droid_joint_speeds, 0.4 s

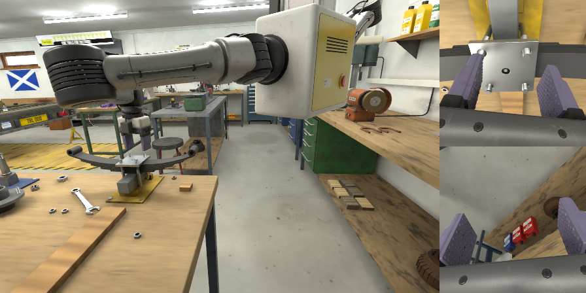R joints 20 125 -22 138 114 -68 31, 275 -415 336, 0 0 -100, 0 -100 0, 94. L joints 71 79 -83 120 80 -81 -22, 402 407 158, 1 0 -100, -90 -45 -1, 63. Torso joints 440. Base. Camera -347 710 383, 70 -65 -30, -69 -72 -4

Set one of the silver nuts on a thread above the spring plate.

[0.00, 0.00, 0.00, 0.00, 0.00, 0.00, 0.00, 0.00, -0.04, -0.09, 0.00, 0.17, -0.08, -0.04, -1.08, 0.70, 0.000, 0.000, 0.000, 0.000]
